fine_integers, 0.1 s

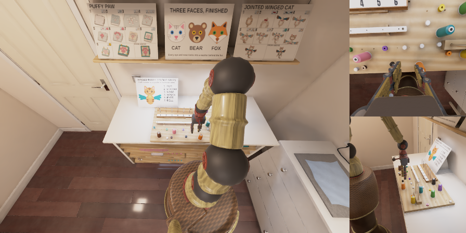R 378 -240 989, -1 0 -100, -51 -86 0, 40. Base. Camera 41 151 1810, 52 -30 -80, -50 -87 0
37759,-24009,98937,30276,-8328,-144,4043,0,0,0

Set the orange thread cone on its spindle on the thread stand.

35831,-25212,99078,30280,-8333,-133,4043,14,-6,1
